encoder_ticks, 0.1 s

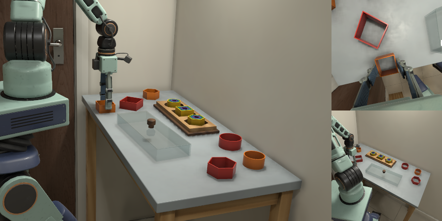R joints -60 41 -43 117 46 39 7, 421 181 38, 1 0 -100, -35 -94 -1, 62. Torso joints 345. Base. Camera -462 -1088 522, 65 69 -31, 74 -67 6
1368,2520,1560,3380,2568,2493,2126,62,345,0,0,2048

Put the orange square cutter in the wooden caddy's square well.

1363,2514,1554,3380,2562,2498,2131,59,345,0,0,2048
